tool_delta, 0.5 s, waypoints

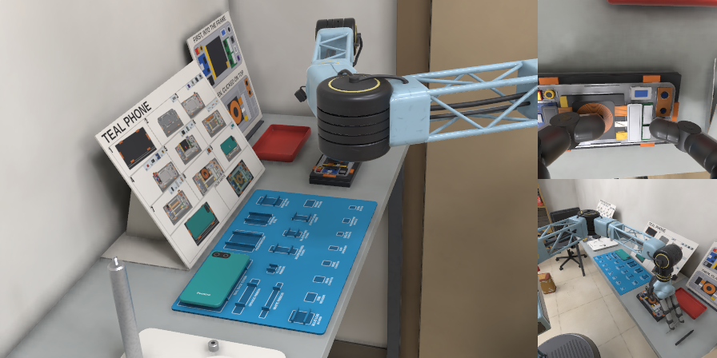R 122 727 1518, 3 100 8, 37 -9 92, 44, tips 0 -35 157, 30 124 157, 0 33 160, -30 125 157. Camera 759, -3 46 89, 100 7 0

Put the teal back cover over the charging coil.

R503467484509499500500t500499500i500501499m500501501r500500500
